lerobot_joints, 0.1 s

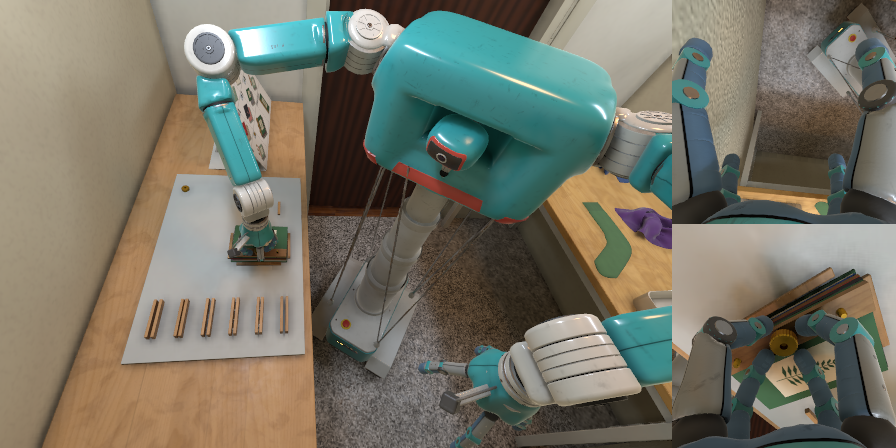R joints 64 64 -102 106 70 -51 -166, 376 -333 52, 1 0 -100, -67 -74 0, 29, tips 0 -21 124, 21 0 123, 0 21 123, -21 0 123. L joints 97 46 -94 83 -73 76 -37, 518 180 298, 0 0 -100, 0 -100 0, 126, tips 0 73 123, 73 0 123, 0 -73 123, -73 0 123. Torso joints 605. Base. Camera 714 -18 793, -57 -20 -79, -48 87 13
{"right_j1.pos": 64.2, "right_j2.pos": 64.4, "right_j3.pos": -101.9, "right_j4.pos": 105.9, "right_j5.pos": 70.5, "right_j6.pos": -50.9, "right_j7.pos": -165.5, "right_grip.pos": 23, "right_thumb_x.pos": 0.0, "right_thumb_y.pos": -21.1, "right_thumb_z.pos": 123.5, "right_index_x.pos": 21.3, "right_index_y.pos": 0.0, "right_index_z.pos": 123.2, "right_middle_x.pos": 0.0, "right_middle_y.pos": 21.3, "right_middle_z.pos": 123.3, "right_ring_x.pos": -20.8, "right_ring_y.pos": 0.0, "right_ring_z.pos": 122.6, "left_j1.pos": 97.2, "left_j2.pos": 46.3, "left_j3.pos": -94.3, "left_j4.pos": 83.5, "left_j5.pos": -73.4, "left_j6.pos": 76.0, "left_j7.pos": -37.1, "left_grip.pos": 100, "left_thumb_x.pos": 0.0, "left_thumb_y.pos": 72.7, "left_thumb_z.pos": 123.1, "left_index_x.pos": 72.8, "left_index_y.pos": 0.0, "left_index_z.pos": 123.1, "left_middle_x.pos": 0.0, "left_middle_y.pos": -72.8, "left_middle_z.pos": 123.1, "left_ring_x.pos": -72.8, "left_ring_y.pos": 0.0, "left_ring_z.pos": 123.1, "t1.pos": 605.5, "forward.pos": 0.0, "left.pos": 0.0, "turn_left.pos": 0.0}

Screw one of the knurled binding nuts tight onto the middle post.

{"right_j1.pos": 64.4, "right_j2.pos": 64.6, "right_j3.pos": -101.8, "right_j4.pos": 106.2, "right_j5.pos": 70.8, "right_j6.pos": -51.1, "right_j7.pos": -165.3, "right_grip.pos": 15, "right_thumb_x.pos": 0.0, "right_thumb_y.pos": -15.1, "right_thumb_z.pos": 123.5, "right_index_x.pos": 16.3, "right_index_y.pos": 0.0, "right_index_z.pos": 123.1, "right_middle_x.pos": 0.0, "right_middle_y.pos": 16.3, "right_middle_z.pos": 123.3, "right_ring_x.pos": -16.8, "right_ring_y.pos": 0.0, "right_ring_z.pos": 123.6, "left_j1.pos": 97.2, "left_j2.pos": 46.3, "left_j3.pos": -94.3, "left_j4.pos": 83.5, "left_j5.pos": -73.4, "left_j6.pos": 76.0, "left_j7.pos": -37.1, "left_grip.pos": 100, "left_thumb_x.pos": 0.0, "left_thumb_y.pos": 72.7, "left_thumb_z.pos": 123.1, "left_index_x.pos": 72.8, "left_index_y.pos": 0.0, "left_index_z.pos": 123.1, "left_middle_x.pos": 0.0, "left_middle_y.pos": -72.8, "left_middle_z.pos": 123.1, "left_ring_x.pos": -72.8, "left_ring_y.pos": 0.0, "left_ring_z.pos": 123.1, "t1.pos": 605.3, "forward.pos": 0.1, "left.pos": 0.0, "turn_left.pos": 0.0}
